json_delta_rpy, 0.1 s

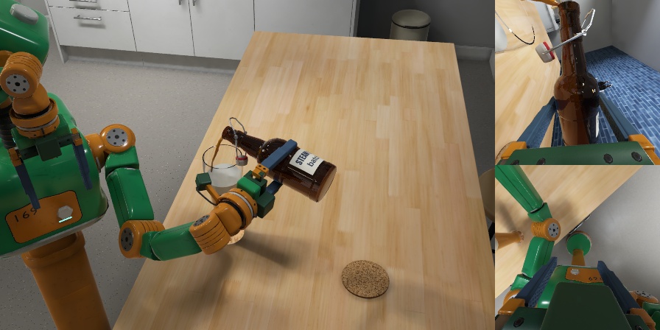R 226 39 1229, 0 0 -100, 0 -100 0, 80. L 343 430 1196, -38 93 -1, 16 7 98, 76. Camera 987 -23 1828, -68 39 -63, 52 85 -3

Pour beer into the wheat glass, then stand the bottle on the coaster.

{"left": {"position": {"x": 2.1, "y": 1.2, "z": -7.6}, "rotation": {"roll": -2.1, "pitch": 3.6, "yaw": 0.0}, "grip": 0.83}}
